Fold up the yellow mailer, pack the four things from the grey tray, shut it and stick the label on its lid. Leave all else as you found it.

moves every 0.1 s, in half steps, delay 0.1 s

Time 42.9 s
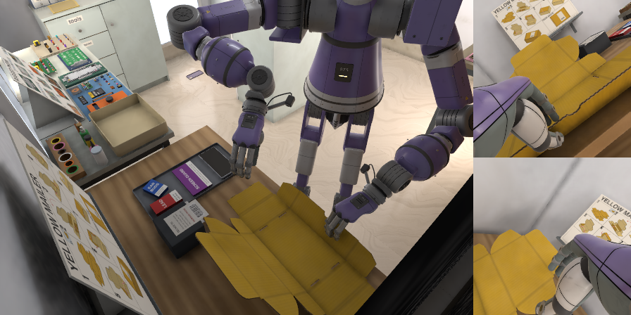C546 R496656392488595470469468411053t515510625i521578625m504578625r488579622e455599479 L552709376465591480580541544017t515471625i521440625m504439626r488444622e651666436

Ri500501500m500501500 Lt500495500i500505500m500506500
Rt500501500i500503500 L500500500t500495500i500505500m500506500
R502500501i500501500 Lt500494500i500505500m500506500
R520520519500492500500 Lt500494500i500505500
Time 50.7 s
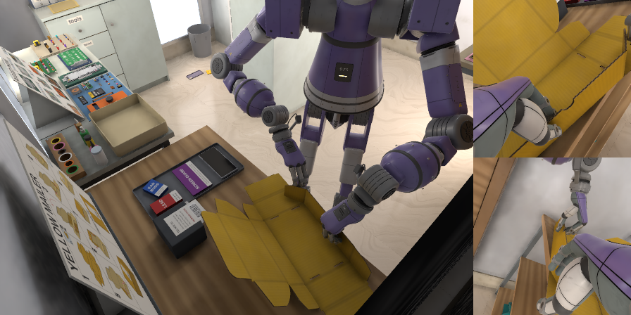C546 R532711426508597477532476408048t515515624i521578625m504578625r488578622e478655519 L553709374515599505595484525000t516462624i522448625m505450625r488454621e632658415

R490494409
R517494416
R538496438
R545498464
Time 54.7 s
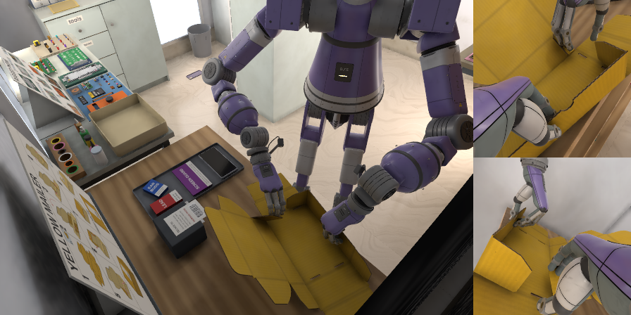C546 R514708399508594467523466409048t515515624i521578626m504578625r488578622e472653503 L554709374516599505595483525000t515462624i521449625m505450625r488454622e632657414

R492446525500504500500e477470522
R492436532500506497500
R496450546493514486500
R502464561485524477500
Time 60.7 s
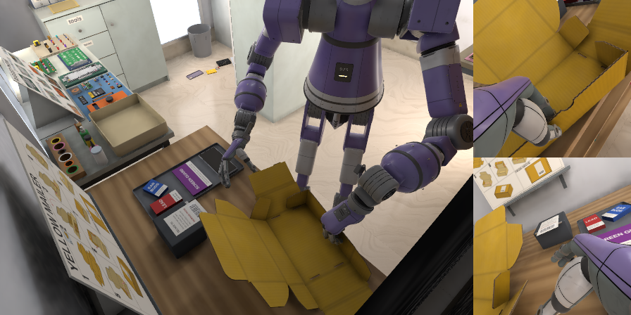C546 R487708428538548421409503459089t515495625i522599626m504599625r488599622e510661545 L554709374516599505595483525000t515462624i521449625m505450625r487454621e632657414

hold
hold
R501498477499500494500
R501498454499500489500
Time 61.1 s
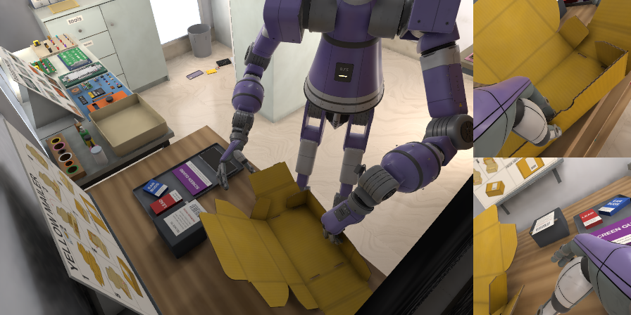C546 R486708428538547420409507460089t515495625i522599626m504599625r488599622e509662544 L554709374516599505595483525000t515462624i521449625m505450625r487454621e632657414

R504494441498500480500
R508488437498500475500
R512482438497502472500
R517482439497504469500t500500499 L499506502501500498500
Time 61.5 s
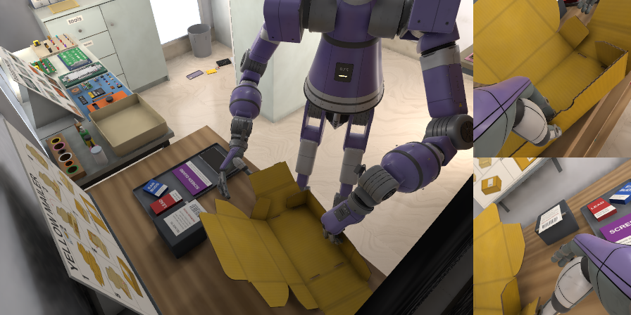C546 R487707416544540419410519460089t515495625i522599626m504599625r488599622e503665535 L554709374516599505595483525000t515462624i521449625m505450625r487454621e632657414

R522486438493504468500e488516451
R525492438488502467500
R525496438489498473500
R525496441492492481500
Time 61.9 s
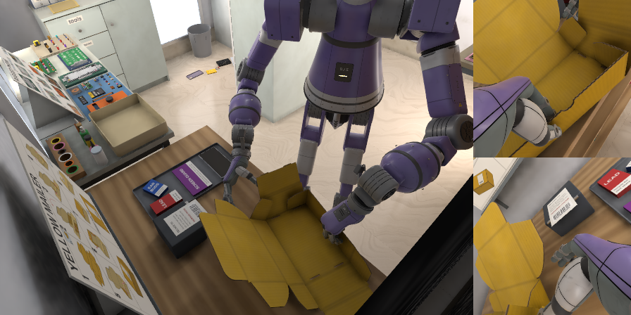C546 R492703403550524417416537460090t514494624i522599626m504599625r488599622e500668525 L554709374516599505595483525000t515462624i521449625m505450625r487454621e632657414

R525496448496490489500
R524494458498490496500
R530494476499494502500t502500501
R535492492496496507500
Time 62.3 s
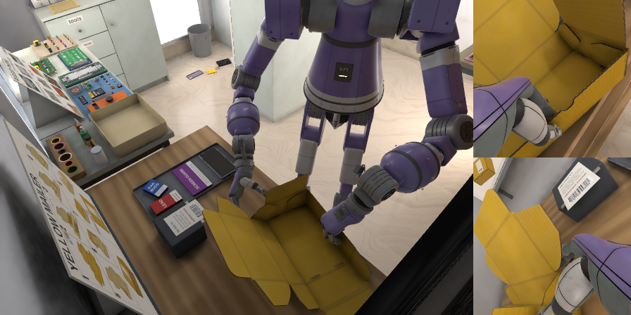C546 R498702392557515419423544454089t514495624i521599626m504599625r488599622e495668515 L554709374516599505595483525000t515462624i521449625m505450625r487454621e632657414

R546494507495498512500i499500499
R551494514493500515500
R556494517492502516500
R550496515490502518500t497499499
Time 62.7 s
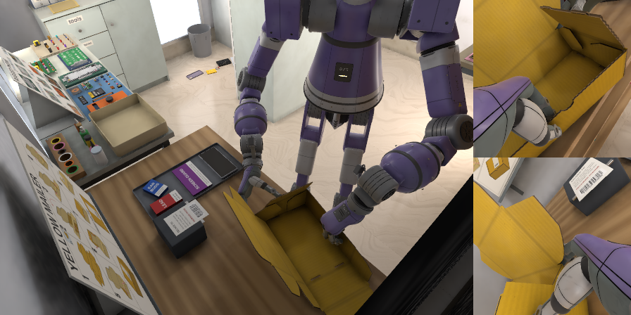C546 R506700393558516420421536450089t518495625i521599625m504599625r488599622e503671517 L554709374516599505595483525000t515462624i521449625m505450625r487454621e632657414

R540504505490502518500
R531510494488502518500t496499499
R522516492489500520500t495499499
R515518494489500520500t494500500i501500501
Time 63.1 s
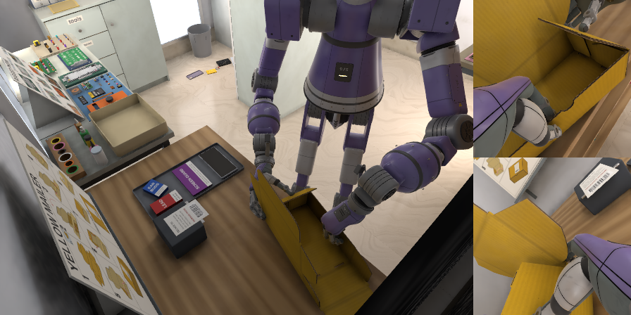C546 R514700394555516418417523448091t519494624i520599625m504600625r488600622e514674519 L554709374517598505595483525000t515462624i521449625m505450625r487454621e632657414

R510514498t492500500r500499500
hold
Rt491499499i500498500
Rt490498499
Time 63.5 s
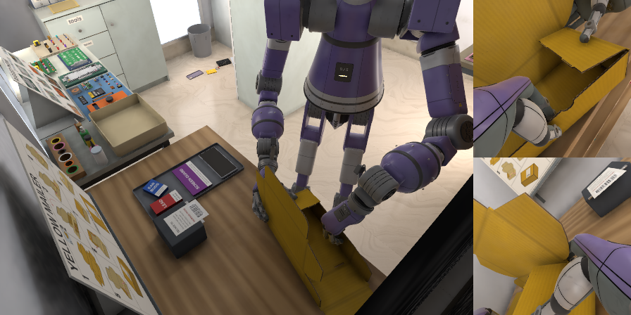C546 R515701393554516418416513447089t519495625i521600625m504600625r488599622e517675518 L554709374517598505595483525000t515462624i521449625m505450625r487454621e632657414

Ri500499500
Rt490498499
R502508501502500504500t490498498 Lt503470486
hold
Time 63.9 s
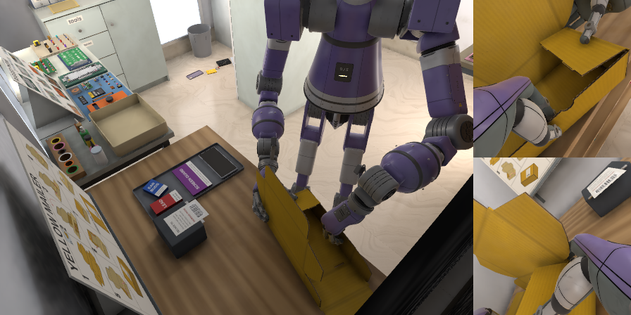C546 R515701393554516418416514447089t517495625i521599625m504600625r488599622e517675518 L554709374517598505595483525000t515462624i521449625m505450625r487454621e632657414

Rt490497498
Ri499500500
hold
R502506504
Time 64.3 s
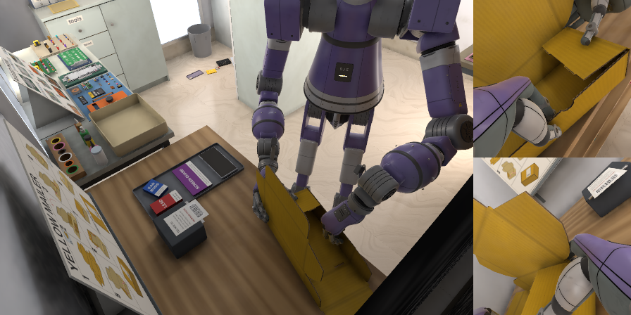C546 R515701393554517418416513447090t514495624i521599625m504599625r488599622e518675517 L554709374517598505595483525000t515462624i521449625m505450625r487454621e632657414

Rt493498499
hold
Lt501481493i499512495m500501499
Rt494497499i501500501 Lt500497499i500502499m500501500r500501500
Lt500501500i500499500m500499500r500499500
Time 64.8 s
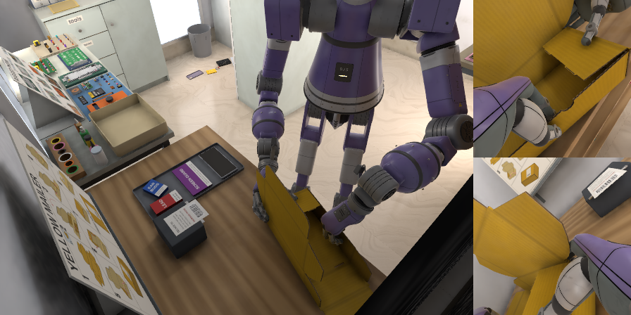C546 R516701393554517418416513447090t514495624i520599625m504599625r488599622e518675518 L554709374517598505595483525000t515463624i521449625m505450625r487454621e632657414

Ri501499500 Lt500501500i500498500m500498500r500498500
Rt498501500i500499500m500499500r500497500 Lt500500499i500497500m500497500r500497500
Rt500508501i500497500m500498500r500496500 Lt501500499i500497500m500496500r500496500
Rt501509502 Lt501505499i500491500m500490500r500494499
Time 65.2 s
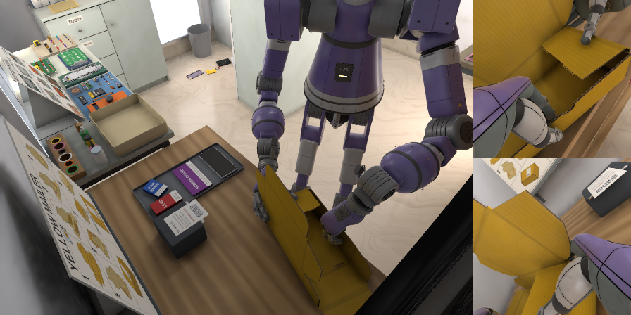C546 R516701393554517418416513447091t514493625i521599626m504599625r488599622e518675518 L554710374517598505595482524004t515466625i520447625m505448625r487452621e632658414

Rt499509501i500497501m500497500r500499500 Lt501512500i500486501m500489500r499483501
Rt498510501i500497501m500497500r500499500 Lt500513500i500487500m500488500r500485501
Rt498507500 Lt500506500i500491500m499491500r501491500
Rt497503500i500499500 Lt500499500r501492500
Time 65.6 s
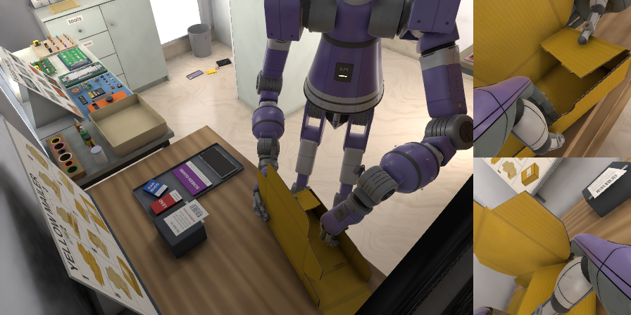C546 R516701393554517418416513447083t518499626i521597627m504597625r488597622e518675518 L554710374517598505595483524026t515476624i521435625m505437625r487438622e632657414

Rt497500500i500500499m500499500
Ri500501499 L500496500
Rt497499499 L500486500
Rt497498499i500502500 L500468500500498500500
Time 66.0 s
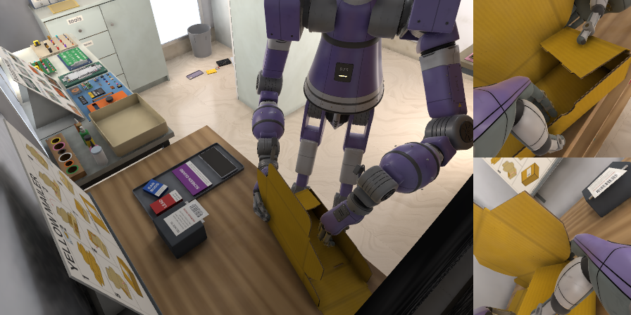C546 R516702393554517418416513447081t518500626i521596626m504597625r488597622e518675518 L554710374517598505595483524030t515476624i521431625m504431625r488430622e632657414

L500446500500496497500
Ri499500500m500499500 L496436507497496503500
Ri500499500 L490442528492498516500
L486460551489500530500
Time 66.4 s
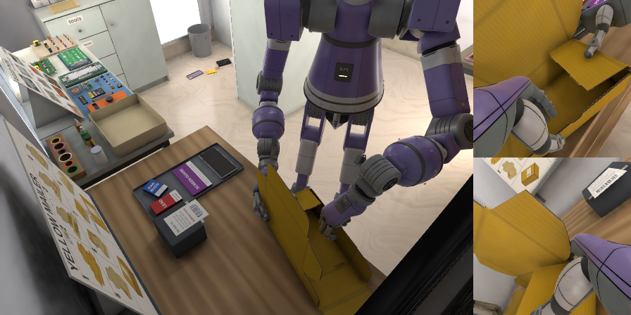C546 R516702393554517418416513447084t519498625i521598626m504597625r488597622e518675518 L553699375516599505595483527030t515475624i521431625m504431625r488430622e633655413

L483480568484504541500
L479494579481506549500
L478500583481508552500
L478502583482508550500
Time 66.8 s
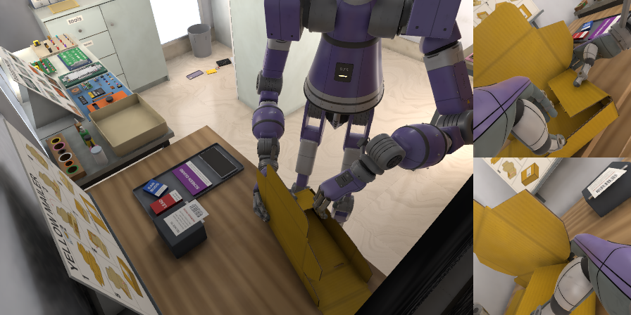C546 R516702393554517418416513447084t519498625i521597626m504597625r488597622e518675518 L548694388488599493596513525030t515475624i521430625m504431625r488430622e645661424

L478506577481508549500
L479514563484506541500
L484532539491502526500
L486544514495500512500
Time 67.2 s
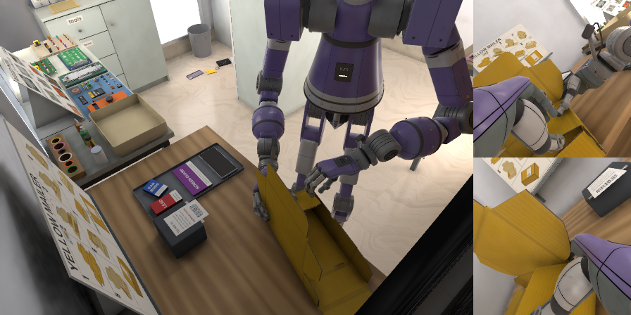C546 R516702393554517418416513447084t519498625i521597626m504597625r488597622e518675518 L542694403455587482586548516030t515475624i521430625m504431625r488430622e654666441

L489540501499500504500
R496502505 L493530499t500502501
R489496514t496500500 L494514498
R481490526500500503500 Lm500499501
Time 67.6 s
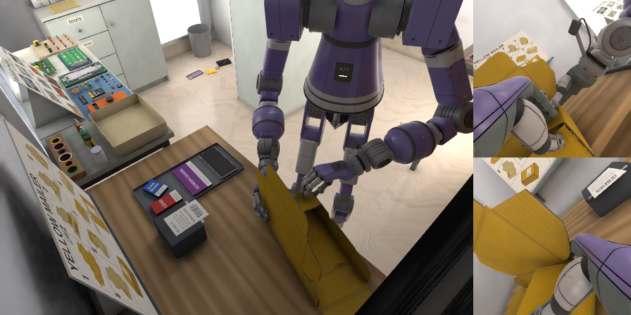C546 R516702394554517418416513447084t518498625i521597626m504597625r488597622e518675518 L540701405450584480583553515030t515476624i521430625m504431625r488430622e653667442

R474488541505496507500
R469488557510492510500t499497500i500502500m500503500r500503500
R463490568511488515500
R463490568510486516500r500503500 Lm501501500
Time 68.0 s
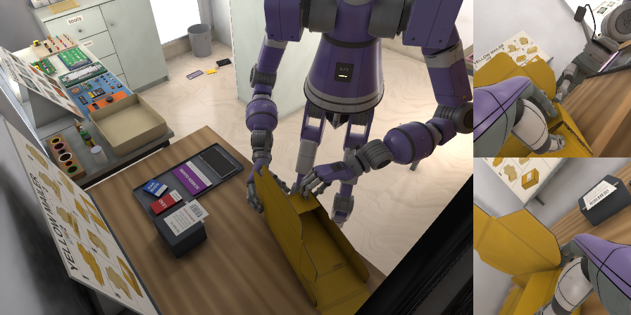C546 R511700402555523420417511445085t515497625i521598626m504597625r488597622e510671526 L540702405449584480583554515032t515477625i521430625m504430625r488430622e653667442

R470492556508488512500t500499500
R481496539506492508500 Lm501502500
R490498518 Lt500498500
hold
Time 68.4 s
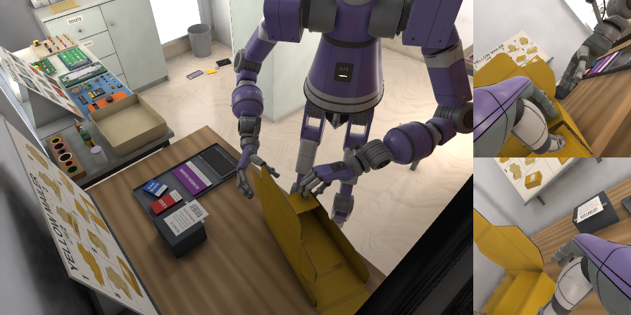C546 R504698414559533427421507439090t515494625i521599626m504600625r488600622e498662536 L539702405449584480583554515032t515477625i521430625m504429626r488430622e653667442

Lm500503500
Lt500498499
R502500501501496506500t500504500i500497500m500495500r500496500
R509498505503486515500t500509500i500491500m500490500r500490500 Lm499504499
